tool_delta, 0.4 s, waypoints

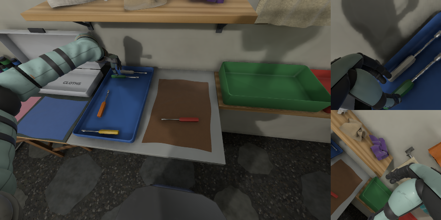R 124 -89 101, 0 100 0, 14 0 99, 81, tips 13 -10 103, 18 89 104, 3 90 105. L -264 399 518, 0 100 0, -9 0 -100, 31, tips 13 -17 105, 18 -61 105, 3 -61 105. Base. Head 9 41. Camera 455, -3 83 55, 100 4 0

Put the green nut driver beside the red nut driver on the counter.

R500500500500500500500 L502499537500499501500t500500500i500499500m500499500 B500500500 E499500
